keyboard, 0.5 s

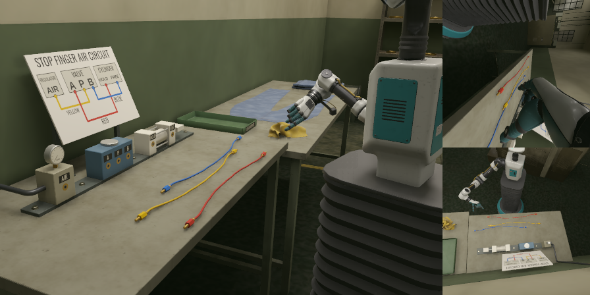R 285 441 1651, -74 66 15, -18 2 -98, 72, tips 15 -12 123, 16 106 124, 6 44 75, -10 40 67, -21 39 59. Base. Camera 557, 1 31 95, 100 -3 0

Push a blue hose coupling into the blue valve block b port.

> x1 B 6 -42 11.1
